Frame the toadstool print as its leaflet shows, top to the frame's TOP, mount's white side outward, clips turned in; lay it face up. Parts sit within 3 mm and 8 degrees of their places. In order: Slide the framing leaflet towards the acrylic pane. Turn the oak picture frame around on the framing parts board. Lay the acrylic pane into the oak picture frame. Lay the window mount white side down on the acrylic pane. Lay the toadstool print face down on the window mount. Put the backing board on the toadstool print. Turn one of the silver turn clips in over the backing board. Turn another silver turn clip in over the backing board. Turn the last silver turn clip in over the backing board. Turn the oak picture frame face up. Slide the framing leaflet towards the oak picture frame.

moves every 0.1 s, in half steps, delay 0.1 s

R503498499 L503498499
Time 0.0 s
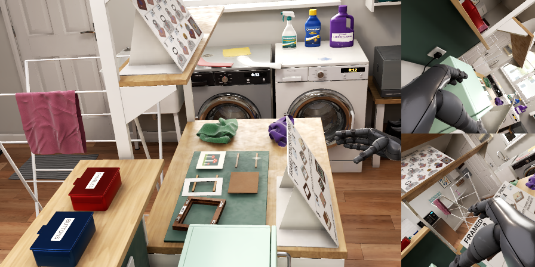C525 R587655537402514487484483597096t515488623i521606624m504606625r487607622l472604602e681711550 L509684438544500590589495456096t515512623i521394624m504394625r487393622l472396602e546742345

hold
Li501500500r500511501l500502501
Li502500500m501500500r500542494l502524507
Lm502500500r502564467l506554496
Lr503552448l507562468
Li501500500r502525456l504539454
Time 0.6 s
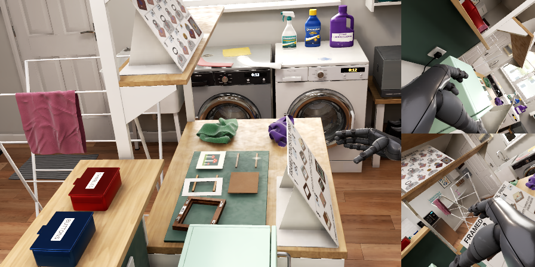C525 R587655537402514487484483597096t515488623i521606624m504606625r487607622l472604602e681711551 L509684438544500590589495456096t515512623i523395624m505394625r488449604l476436606e546742345

Ll502512462
hold
Lr500500495l501500494
L502498501r500500498l500500498
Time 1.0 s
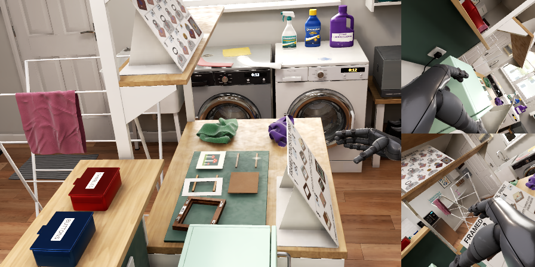C525 R587655537402514487484483597096t515488623i521606624m504606625r487607622l472604602e681711551 L509684438544500590589495456096t515512623i524395624m506394625r490461571l479461562e546742345

L503496504r500500498l500500499
L503494506499502502500r500500498
L504494509500504504500e491498509
L507492513499504506500e485500515
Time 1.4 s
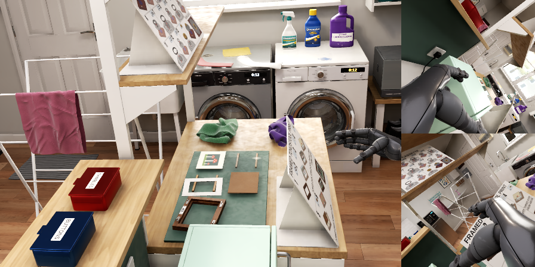C525 R587655537402514487484483597096t515488623i521606624m504606625r487607622l472604602e681711551 L510683439545501589589495455096t515512623i524395624m506394625r490461568l479461560e546741345

L509490516498504508500r500499499e483498516
L510488519497506510500e480492516
L510486524496506512500e475490521
L511484526495506513500e472488523
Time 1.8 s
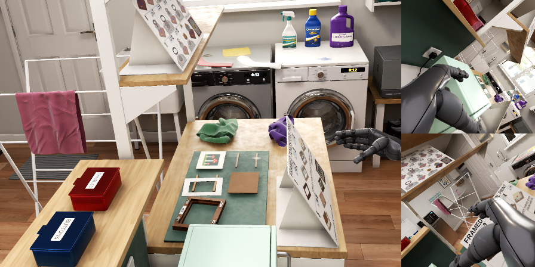C525 R587655537402514487484483597096t515488623i521606624m504606625r487607622l472604602e680711551 L511682442548504588588499452096t515512623i524395624m506394625r490460566l479461560e542741349

L514482528494508515500e469486524
R502498501 L516480529493508517500e468482526
L518478530493508517500e467478528
L520478531492508519500e465474527
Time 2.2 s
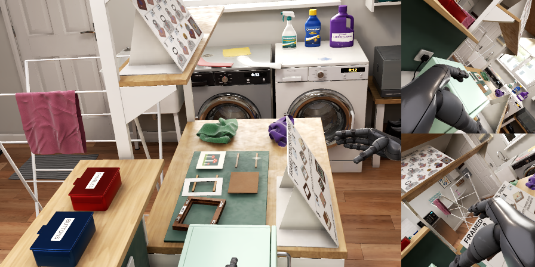C525 R586655537402514487484483597096t515488623i521606624m504606625r487607622l472604602e681711550 L514679449552514584584507447096t515512623i524395624m506394625r490460566l479461560e534737355

L520476531490508522500e464470529
L518474530491508525500e464466529
L518472530490506527500e465462527
L519474528488506527500e465458527
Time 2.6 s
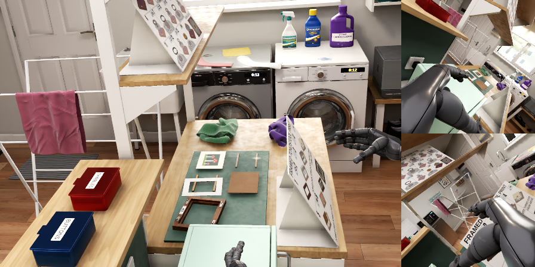C525 R586655537402514487484483597096t515488623i521606624m504606625r487607622l472604602e681711550 L517675454554526580579515441096t515512623i524395624m506394625r490460566l479461560e529732360

L518472526488504527500e467454523
L517472523487502529500e469450520
L515470519487500532500
L513470514487500532500
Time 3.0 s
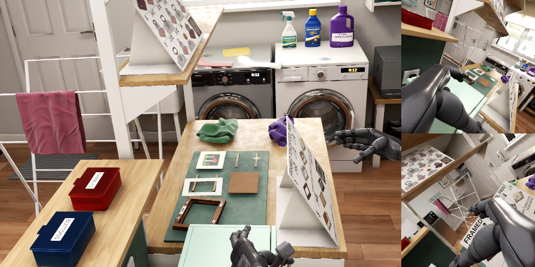C525 R586655537402514487484483597096t515488623i521606624m504606625r487607622l472604602e681711550 L520671460549544575573525437096t515512623i524395624m506394625r490460566l479461560e521722365

L509470509486498531500e480442512
L503470506486496531500e483438507
L501468503485494533500e486436504
L499468497486492531500e490440502
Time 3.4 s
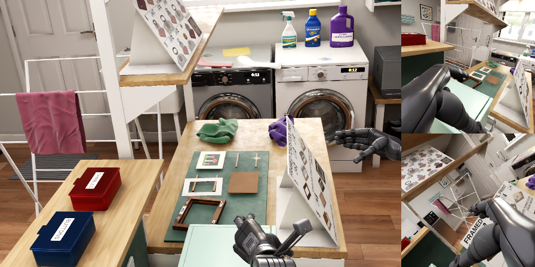C525 R587655537402514487484483597096t515488623i521606624m504606625r487607622l472604602e681711551 L521665462536562570567535434096t515512623i524395624m506394625r490460566l479461560e517709368

L495466493487490532500e496440495
L491468486486490531500e498444495
L487464482487488529500e502444488
L485466476488486527500e506446485
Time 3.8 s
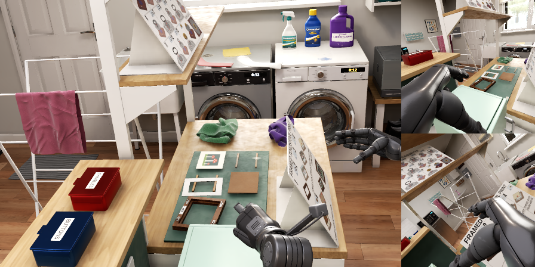C525 R587655537402514487484483597096t515488623i521606624m504606625r487607622l472604602e681711550 L519660461516575564562543434096t515512623i524395624m506394625r490460566l479461560e516697367

L485466474489484526500e508450486
L483464468489482526500e509454482
L482464466489482524500e511456479
L481466463491484520500e511462479
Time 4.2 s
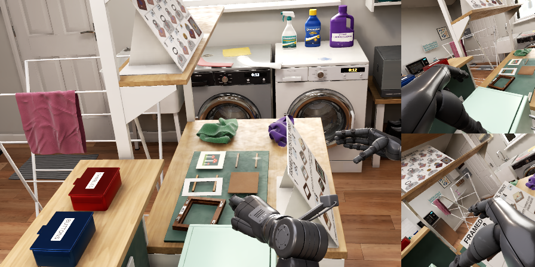C525 R587655537402514487484483597096t515488623i521606624m504606625r487607622l472604602e681711551 L514652455491582557560550437096t515512623i524395624m506394625r490460566l479461560e518684363

L481466460491484518500e517468477
L482468457491482518500e516468479
L485470456492482516500e516472479
L486472458494484515500e516478479
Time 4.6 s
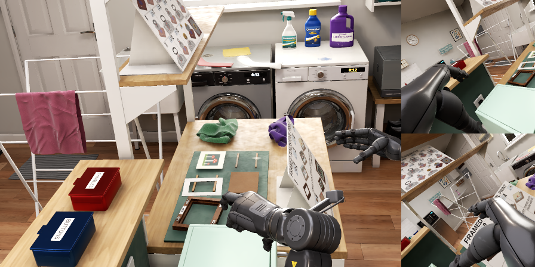C525 R587655537402514487484483597096t515488623i521606624m504606625r487607622l472604602e681711550 L509647447476583550561553441096t515512623i524395624m506394625r490460566l479461560e520679359

L486472458495486513500e517480477
L488476459494486511500e512488482
L489478460495486509500e511490483
L492482464496488507500e511492483
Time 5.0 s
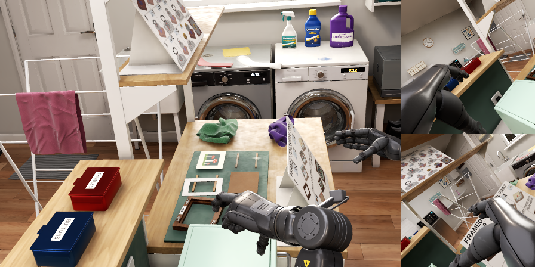C525 R587655537402514487484483597096t515488623i521606624m504606625r487607622l472604602e681711551 L505641438463582543562556445096t515512623i524395624m506394625r490460566l479461560e523675355

L493482467497488505500e509492487
L495486472497490505500e509494487
L494488477498492504500e508494489
L497490480498494504500e507496490
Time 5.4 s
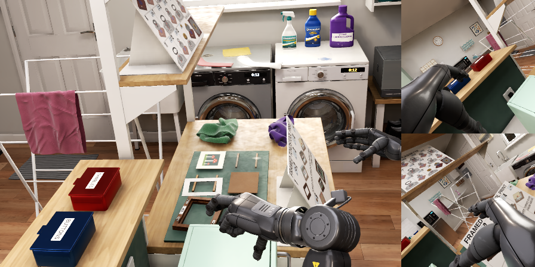C525 R587655537402514487484483597096t515488623i521606624m504606625r487607622l472604602e681711551 L502638430456581537564558450096t515512623i524395624m506394625r490460566l479461560e526673351

L500492484e506496494
L499494488499496502500e503500495
hold
hold
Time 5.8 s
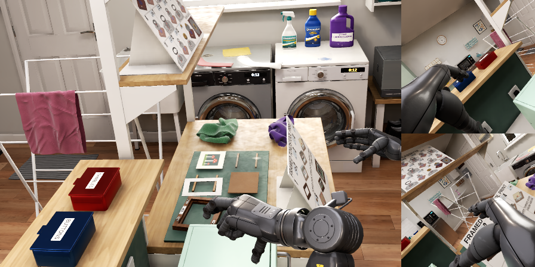C525 R587655537402514487484483597096t515488623i521606624m504606625r487607622l472604602e681711550 L501637428454581536565558451096t515512623i524395624m506394625r490460566l479461560e526673350

hold
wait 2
L504496500
hold
L504496500
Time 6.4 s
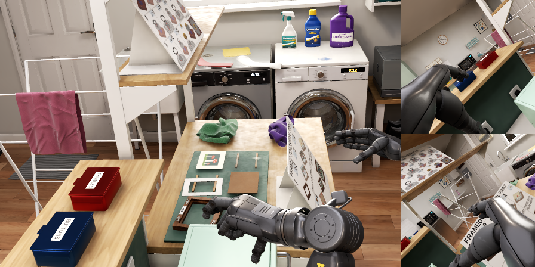C525 R587655537402514487484483597096t515488623i521606624m504606625r487607622l472604602e681711550 L502636428453581535565559451096t515512623i524395624m506394625r490460566l479461560e526672350

hold
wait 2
B502498500
B505494499
B510488499
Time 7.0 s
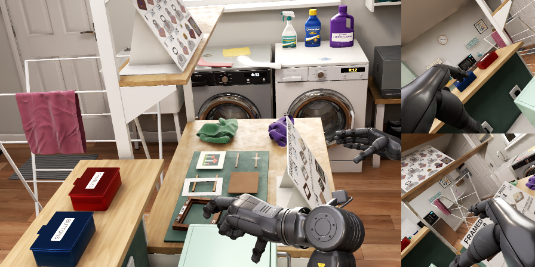C525 R587655538402514487484483597096t515488623i521606624m504606625r487607622l472604602e681711552 L502636428453581536565559451096t515512623i524395624m506394625r490460566l479461560e526672352

B515482498
B521476498
B525471497
B529465497
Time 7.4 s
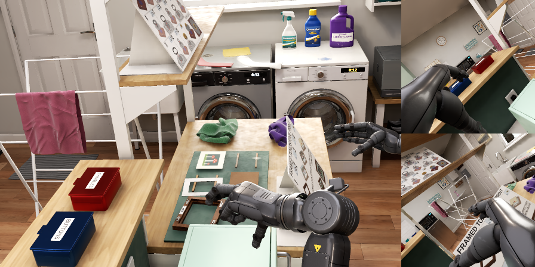C525 R589655552402514487485483597096t515488623i521606624m504606625r487607622l472604602e683711564 L503636442453581536564559451096t515512623i524395624m506394625r490460566l479461560e527672366

B532461497
B535458496
B539454495
B541451495
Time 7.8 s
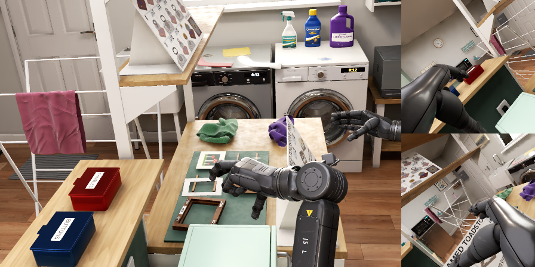C525 R593655576402514489486483598096t515488623i521606624m504606625r487607622l472604602e687711588 L506636468454581536564559450096t515512623i524395624m506394625r490460566l479461560e529672391

B543449496
B544447495
B545446495
B546445495
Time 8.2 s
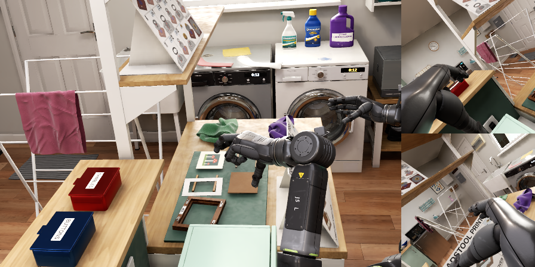C525 R598655607401514490488483598096t515488623i521606624m504606625r487607622l472604602e692711617 L509637500455581537563559449096t515512623i524395624m506394625r490460566l479461560e531672422

B546446495
B545447495
B544448495
B542450495
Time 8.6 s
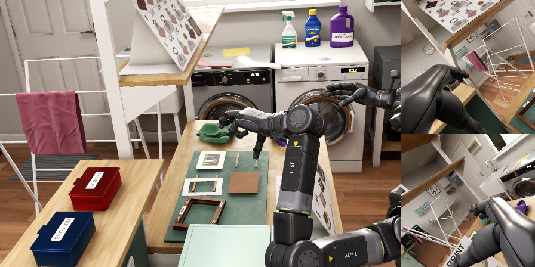C525 R603655639401514491489483598096t515488623i521606624m504606625r487607622l472604602e698711647 L513637533455581537562558448096t515512623i524395624m506394625r490460566l479461560e534672455

B539453495
B537456496
B534460497
B530465497
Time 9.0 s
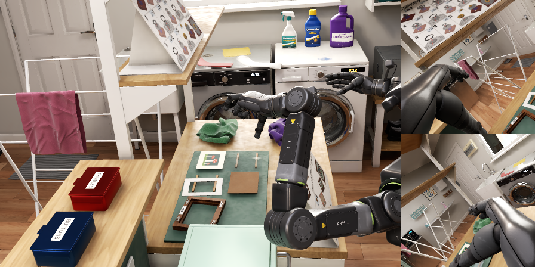C525 R609655665401514493490483598096t515488623i521606624m504606625r487607622l472604602e703711672 L517636560455581538562559447096t515512623i524395624m506394625r490460566l479461560e537672481

B526469497
B522474497
B518479498
L500498496 B513485499
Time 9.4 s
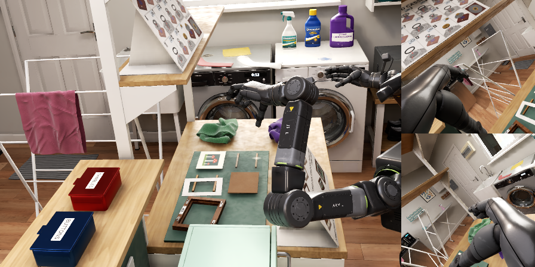C525 R612655679401513493491483598096t515488623i521606624m504606625r487607622l472604602e706711684 L520636575456581538561559447096t515512623i524395624m506394625r490460566l479461560e538672495

B508490499
hold
hold
hold
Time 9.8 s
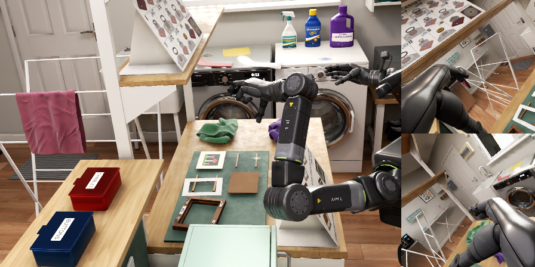C525 R613655683401513494491483598096t515488623i521606624m504606625r487607622l472604602e708711690 L520636580456581538561559447096t515512623i524395624m506394625r490460566l479461560e539672501

hold
hold
hold
hold
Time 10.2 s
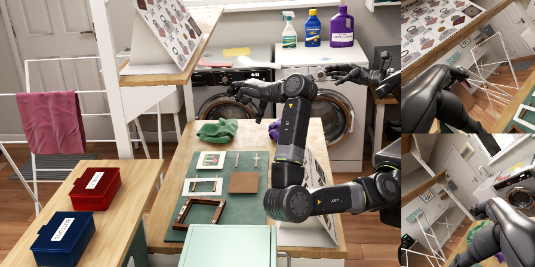C525 R613655683401514494491483598096t515488623i521606624m504606625r487607622l472604602e707711690 L520636580456581539561558447096t515512623i524395624m506394625r490460566l479461560e539672501

hold
hold
R497510494496494498500t500503501i500499500m500499500r500499500l500499501
R490526488492484494500t500510503i500495502m500497501r500494500l500496502
R480552478487470486500t500504501i500496501m500495500r500495500l500497502
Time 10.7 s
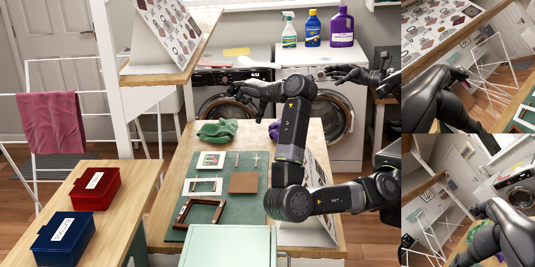C525 R612656683401514492490484598096t515488623i521605624m504606625r487607622l472604602e708712689 L520636580456581539561559447096t515512623i524395624m506394625r490460566l479461560e539672501

R473570470482460483500t500506501i500492501m500493500r500494500l500496502
R466586461477452479500t500508499i500488500m500489499r500491500l500494503
R464592458476448478500t500510500i500489500m500489500r500488500l501493503
R461596459476446478500t500509499i500490499m500488500r500488500l501494503
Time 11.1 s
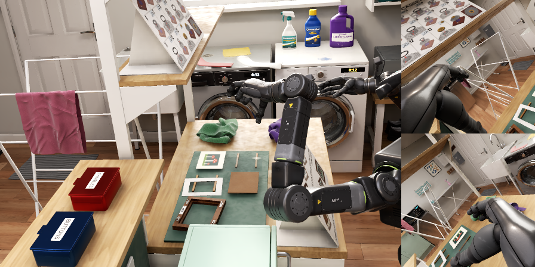C525 R606673674412524459459502591080t515500625i521593626m504596625r488596622l472597606e711719687 L520636580456581539561559447096t515512623i524395624m506394625r490460566l479461560e539672501

R460598460476446478500t500510500i500489500m500488500r500488500l500493503
R460600460477446476500t500511500i500489500m500488500r500488500l500489502
R459600462477448476500t500507500i500496500m500499500r500494500l500490501e448546488
R459598462476450478500t501522497i500490499m500496499r500495500l500491500
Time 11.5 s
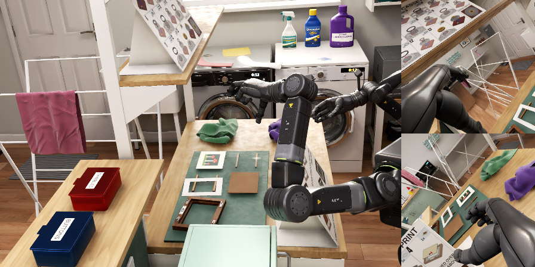C525 R599691666435526429432523570057t515510625i521581626m504583625r488583622l472589609e707725685 L520636580456581539561559447096t515512623i524395624m506394625r490460566l479461560e539672501

R462594461477450479500t500501500i500496500m500496500r500497500l500500499
R468584467481456481500t500502500i500495500m500489500r500495500l500496500
R474568472485464485500t499500501i500496501m500490501r500495500l500495500
R483546482490476490500t500503500i500495500m500495500r500495500l500494500
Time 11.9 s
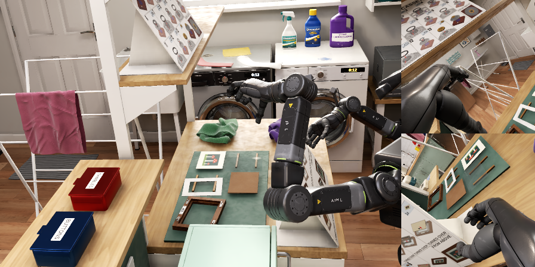C525 R591713657471518406418545534042t515518624i521574625m504575625r488576622l472581609e691735681 L520637580456581538561558447096t515512623i524395624m506394625r490460566l479461560e539672501

R490528488495486493500t500504500m500497500r500495500l500495500
R498510495497494496500t500503499i500497499m500498499l500496500
R501502498t501509498i500494499m500496499
Rt500499500i500499500m500499500l500498500
